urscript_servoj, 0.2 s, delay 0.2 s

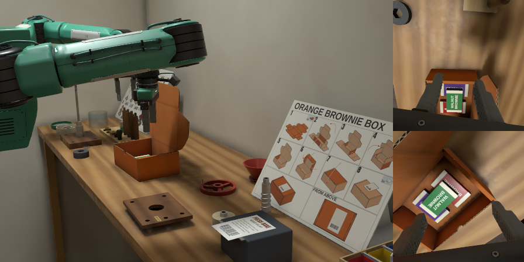R joints 99 15 -101 102 -85 77 -60, 516 38 176, 2 5 -100, -56 -83 -5, 92. L joints 110 59 -109 112 -80 83 -46, 533 299 223, -1 -4 -100, 99 -12 0, 43. Torso joints 714. Base. Camera -32 -1345 521, 45 86 -24, 88 -47 -3
servoj([1.7210, 0.2645, -1.7630, 1.7764, -1.4768, 1.3382, -1.0533]) # right
rq_move(42) # right
servoj([1.9203, 1.0242, -1.9009, 1.9565, -1.3877, 1.4475, -0.7979]) # left
rq_move(155) # left
set_torso([0.714])
set_base([0.000, 0.000, 0.0000])

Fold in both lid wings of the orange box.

servoj([1.7829, 0.4081, -1.7265, 1.8195, -1.3861, 1.3732, -0.6291]) # right
rq_move(56) # right
servoj([1.9132, 0.9443, -1.8691, 1.8744, -1.3390, 1.4414, -0.7055]) # left
set_base([0.000, 0.000, -0.0002])
